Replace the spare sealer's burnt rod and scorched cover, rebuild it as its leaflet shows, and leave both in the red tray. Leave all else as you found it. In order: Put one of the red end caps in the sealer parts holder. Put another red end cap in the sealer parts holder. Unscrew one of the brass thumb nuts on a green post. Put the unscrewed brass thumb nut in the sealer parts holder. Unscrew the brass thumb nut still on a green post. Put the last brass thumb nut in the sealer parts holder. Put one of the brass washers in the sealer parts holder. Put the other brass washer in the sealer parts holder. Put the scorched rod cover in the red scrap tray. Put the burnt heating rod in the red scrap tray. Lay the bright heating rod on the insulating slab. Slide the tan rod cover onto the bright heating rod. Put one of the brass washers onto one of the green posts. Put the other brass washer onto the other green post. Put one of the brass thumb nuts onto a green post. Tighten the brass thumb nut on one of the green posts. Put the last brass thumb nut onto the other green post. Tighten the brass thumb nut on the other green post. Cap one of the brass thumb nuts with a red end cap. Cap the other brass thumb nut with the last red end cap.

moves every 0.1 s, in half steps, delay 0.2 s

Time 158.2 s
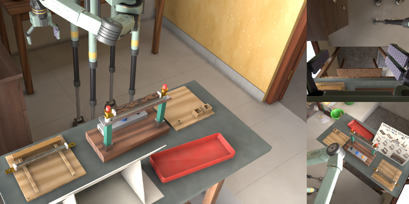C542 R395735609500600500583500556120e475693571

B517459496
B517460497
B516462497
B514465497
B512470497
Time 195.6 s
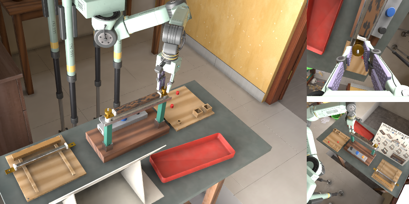C542 R536724526500600500412500548026e549683613

R500500500500380500500e502504498
R500500500500380500500e498496500
R500500500500380500500e500502500
R500500500500380500500e496492502
R500500500500382500500e498496500
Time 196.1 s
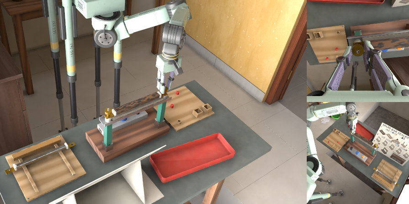C542 R536724526500600500418500443026e549683613

R500500502500382500500e498496502
R500500500500380500500e500500500
R500500500500382500500e502502498
R500500500500382500500e498496500
R500500500500388500500
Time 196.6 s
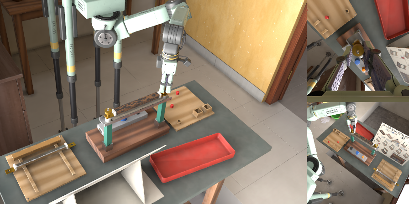C542 R536724526500600500511500401026e548682614

R500500500500426500500
hold
hold
hold
R500500500500500500510
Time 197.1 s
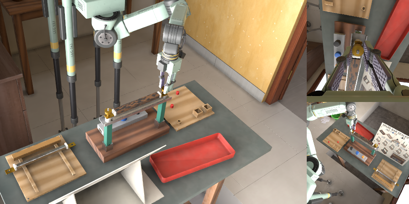C542 R536724526500600500569500428026e546679615

R500500500500500500508
hold
hold
R500500500500526500500e508516494
R500500500500572500500
R500500500500606500500
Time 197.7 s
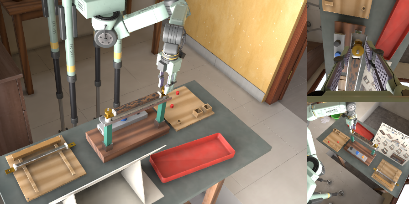C542 R536724526500600500569500428034e546679615

R500500500500618498500
R500500500500618498500
R500502500502618500500
R500502500502618500500e506518490
R500500500500620500500e504512494
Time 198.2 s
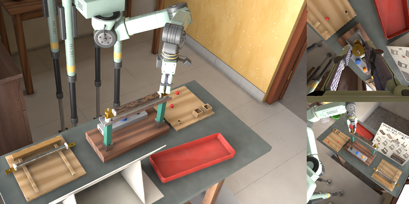C542 R536724526500600499487500401034e551689612

R500500500500618500500e500498502
R500500500500618500500e500500498
R500500500500620500500e498494502
R500500500500618500500e498496502
R500500500500618500500e498494502
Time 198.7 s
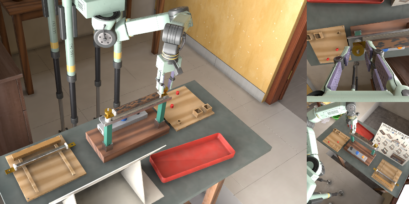C542 R536724526500600500406500465034e552692610

R500500500500622500500e500500498
R500500500500622500500e500500500
R500500500500622500500e502504498
R500500500500620500500e500500498
R500500500500618500500e500502498
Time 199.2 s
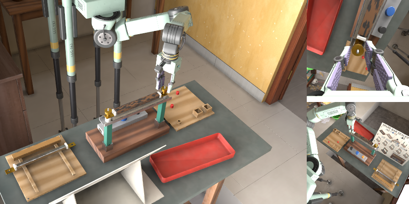C542 R536724526500600500425500567034e552691611

R500500500502618500500e500500500
R500500500500618500500e500500498
R500500500500622500500e500498500
R500500500500618500500e500502500
R500500500500616500500e500500500
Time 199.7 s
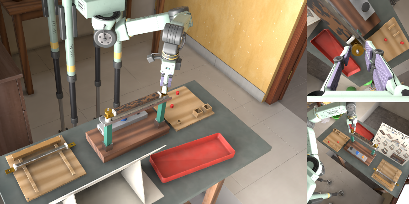C542 R536724526500600500525500597034e552691610

R500500500500622500500
R500500500500594500487
R500502500500546500500
hold
hold
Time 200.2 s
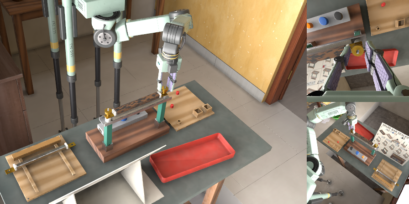C542 R536724526500600500596500529033e553694609

hold
hold
R500500500502474500494
R500500500500428500500e490470509
R500500500500394500500
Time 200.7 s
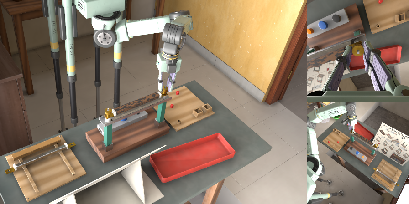C542 R536724526500600500597500524026e553695609

R500500500500380500500
R500500500500382500500
R500500500500380500500
R500500500500380500500e490476507
R500500500500380500500e496490502
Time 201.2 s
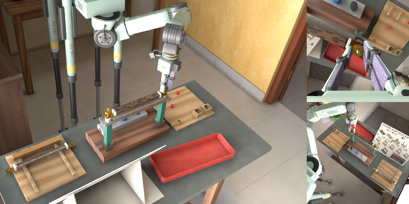C542 R536724526500600500543500590026e550686612

R500500500500382500500e500498500
R500500502500378500500e502504498
R500500502500382500500e498498500
R500500500500380500500e500502498
R500500500502380500500e498498498
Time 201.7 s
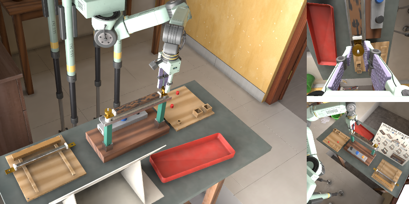C542 R536724526500600500440500580026e549683614

R500500500500380500500e500500498
R500500500500378500500e502502500
R500500500500380500500e500498500
R500500500500380500500e500502498
R500500500500378500500e498496500
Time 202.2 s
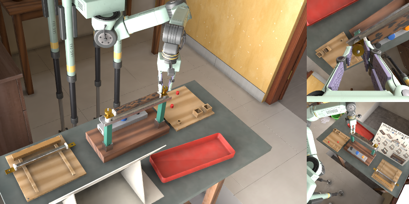C542 R536724526500600500401500484026e549683614

R500500500500380500500e500500498
R500500500500382498500e500500498
R500500500500382498500e500500498
R500500500500380500500e502502498
R500500500500380500500e498496500
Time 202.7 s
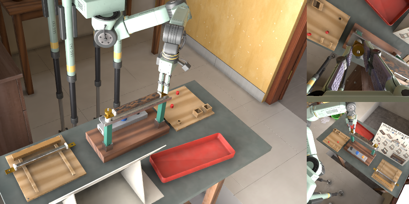C542 R536724526500600500468500405026e548683613

R500500500500382500500e498496500
R500500500500408500500e500502500
R500500500500452500500
R500500500500486500500
hold
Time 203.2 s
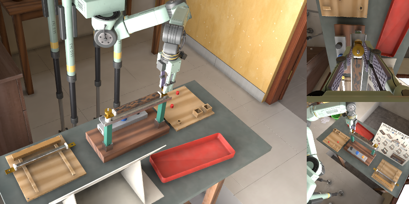C542 R536724526500600500564500423026e548683613

hold
R500500500500500500510
R500500500500500500508
hold
hold
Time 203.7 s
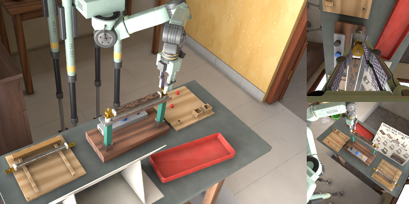C542 R536724526500600500569500428027e548683614

R500500500500526500500
R500500500500572500500
R500500500500606500500
R502500500500616500500e519546483
R500500500500620500500e513532487
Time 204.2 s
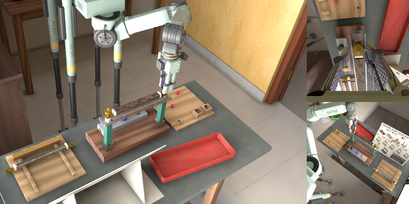C542 R536724526500600500541500409034e549685613

R500500498500620500500e504512494
R500500500500620498500e498496498
R500500500500620500500e500500498
R500500500500618500500e500500500
R500500500500618500500e500502500
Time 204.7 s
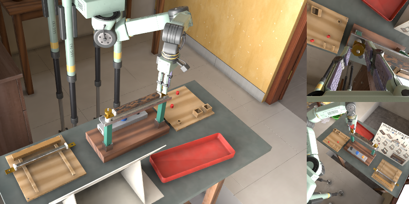C542 R536724526500600500438500422034e552691611

R500500500500618500500e500500500
R500500500500618500500e500500498
R500500500500622500500e498492502
R500500500500618500500e500500500
R500500500500618500500e498496500
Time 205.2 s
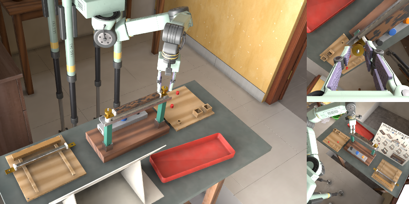C542 R536724526500600500402500518034e552691610

R500502500500620500500e502506498
R500500500500620500500e500498500
R500500500500620500500e502504498
R500500500500618500500e498496500
R500500500500620500500e500504498
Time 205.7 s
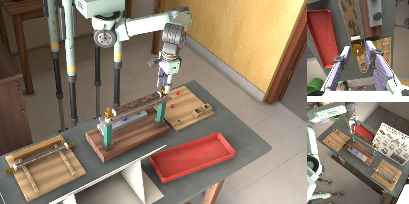C542 R536724526500600500471500596034e552691611

R500500500500618500500e498496500
R500500500500620500500e502504498
R500500500500620500500e500498502
R500500500500618500500e502506500
R500500500500592500486
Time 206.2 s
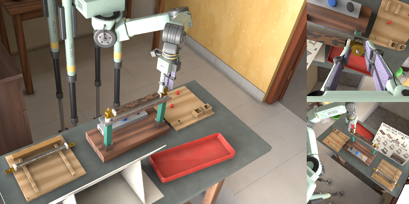C542 R536724526500600500572500570034e552691610

R500500500500546500500
hold
hold
hold
hold
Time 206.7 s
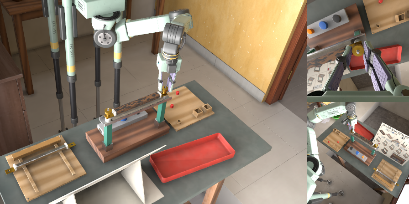C542 R536724526500600500597500523026e553694610

hold
hold
R500500500500476500500
R500500500500432500500
R500500500500400500500
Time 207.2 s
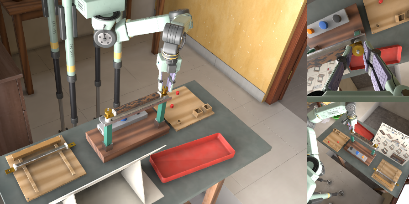C542 R536724526500600500597500525026e553693610

R500500500500390500500e483456515
R500500500500390500500
R500500502500388500500e486468509
R500500502500388500500e494486504
R500500500502388500500e496494500
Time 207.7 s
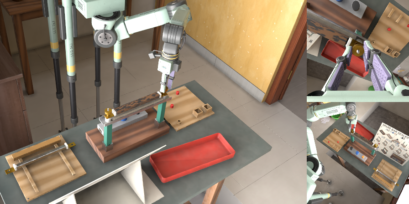C542 R536724526500600500539500592026e549685613

R500500500502390500500e498496498
R500500500500388500500e502506496
R500500500500386500500e500498500
R500500500500388500500e500500500
R500500500500390500500e498496502
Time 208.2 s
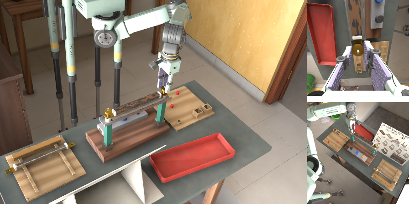C542 R536724526500600500441500580026e549683613

R500500500500386500500e502506498
R500500500500386500500e498496502
R500500500500386500500e500500500
R500500500500388500500e502502500
R500500500500388498500e502504498
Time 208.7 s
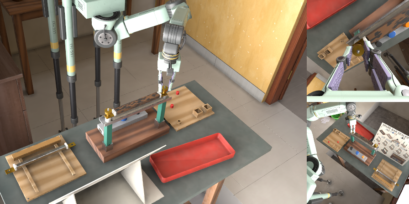C542 R536724526500600500400500501026e548683613

R500500500500388498500e498498500
R500500500500386500500e498496502
R500500500500388500500e502502498
R500500500500388500500e498496500
R500500500500386500500e500500500
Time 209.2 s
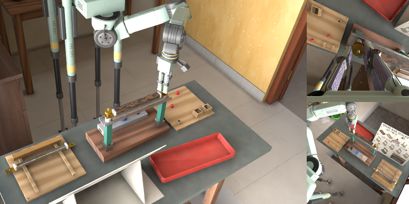C542 R536724526500600500456500410026e548683614

R500500500500388500500e498498500
R500500500500388500500e502504498
R500500500500386500500e496492502
R500498500500414500500
R500496500500454500500
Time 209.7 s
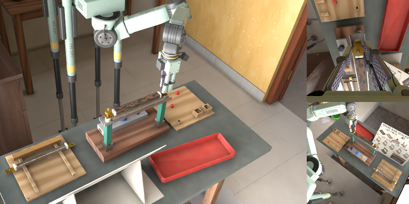C542 R536724526500600500554500416026e548683614

R500496500
hold
R500498500
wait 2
R500480500
R500460500
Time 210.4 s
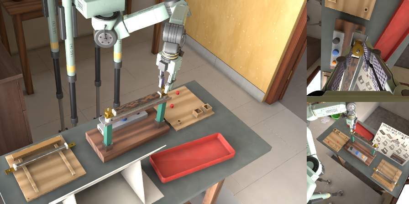C542 R536723526500600500577500436026e547680614

R500450500
R502452502500502500500
R511468513500514500500
R523490527500530500500
R538520548502550500500e524542539
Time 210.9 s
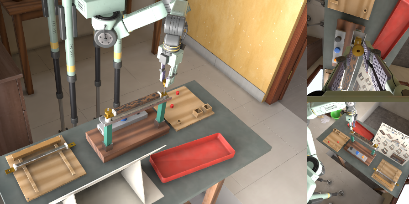C542 R536714526500600500576500435026e545676614

R547544560502564500500
R547562564500572500500
R543570564500576500500
R539574562500576500500e511548569
R537576560502574500500e496526572
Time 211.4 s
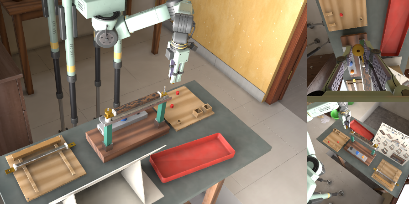C542 R546720539500600500538500408026e550687625

R533580562500576498500e492526572
R531582560500578500500e497546568
R529582558500576500500e491536564
R527584557500576500500e489540560
R525582557500574500500e489552560
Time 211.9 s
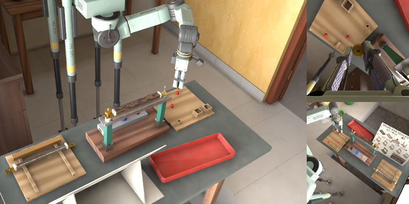C542 R555741555500600500470500405026e551699643

R527586557500576500500e489566556
R527584555500576500500
R525584553500576500500
R522576545500568500500
R518568537502556498500
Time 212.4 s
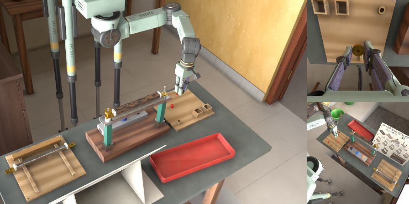C542 R563764570500600500416500446026e548714659

R511550521502534498500
R504530506
R500518500500502500500
R498514500
hold
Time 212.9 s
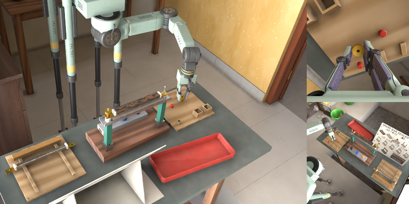C542 R566780577500600500401500484026e545723665

R500502500
hold
hold
R500502498500500500510
hold
hold
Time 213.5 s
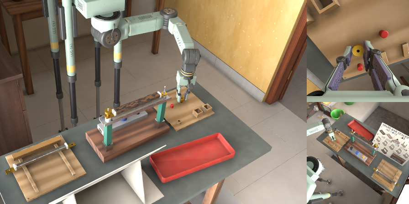C542 R566781578500600500401500484026e545724665

hold
hold
hold
R500486500
R496472498500504500500
R481456487500524500503
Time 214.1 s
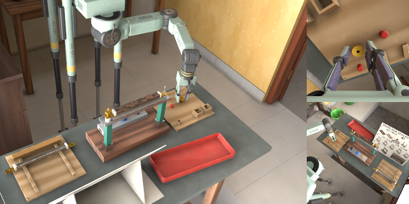C542 R566782577500600500401500484036e545724665

R461448474500546500500
R440438459500566500500
R430438450500574500500
R425438446500578500500
R423440446500578502500e519450445
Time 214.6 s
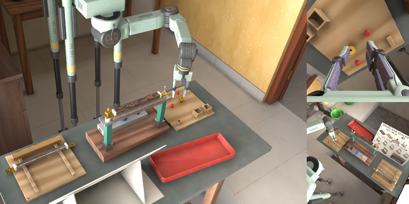C542 R559770572500600500401500514039e547718662

R423438444502580502500e519446437
R425438442502578502500e520456427
R425440440500578502500e512446428
R425440440500578502500e508444426
R427438440500578500500e508460416
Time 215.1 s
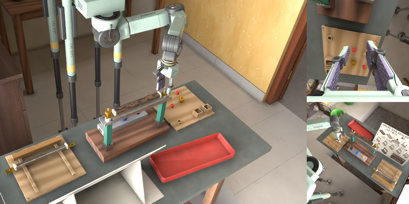C542 R538753558501600501435500576039e552706646

R429440438500576502500e509476408
R429442434500578502500
R429442432500580502500
R431446430500578500500
R433448429500576500500
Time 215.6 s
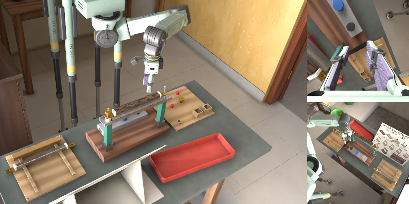C542 R519737542500600500502500600039e554696622

R434448425500578500500
R434450421498578502500e463462404
R438456419498578502500e454460410
R442460417498576500500e453480404
R442468409500578500500e447498393
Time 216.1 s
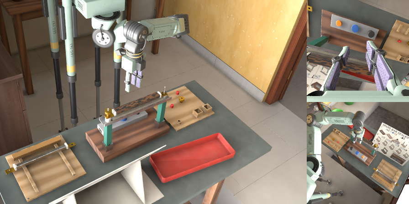C542 R501723522500600501568500574039e548690593

R445476403500578500500e441502395
R451488405498576500500
R458500414498568500500
R471510434498552500500
R486516459498534500500
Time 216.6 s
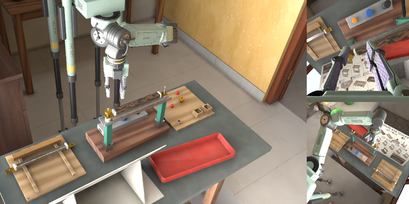C542 R486715499500600501599500512039e533688567

R497512480496516500500
R500506494
hold
R502500500500500500500
hold
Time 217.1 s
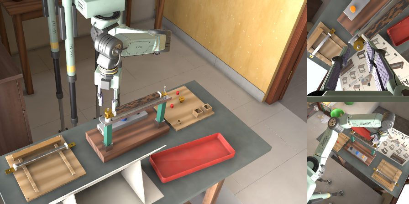C542 R481717489500600500599500484039e527691558

hold
R502520500500502500500
R502540500
R502540498500502500500
R500526498
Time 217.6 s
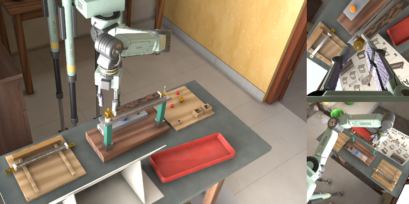C542 R481719489500600500599500483039e528692558

R500512500
hold
R500500500
R500500500500500500477
hold
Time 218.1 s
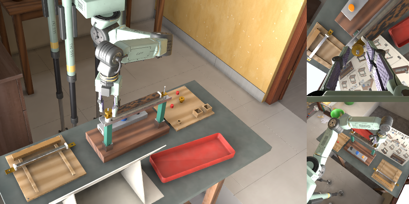C542 R482725488500600500598500482039e529695558

hold
hold
R500500500
hold
hold
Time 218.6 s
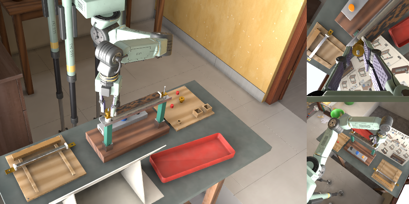C542 R481725488500600500598500482026e529695558

hold
hold
hold
R500500500500452500500
R500500500500402500500
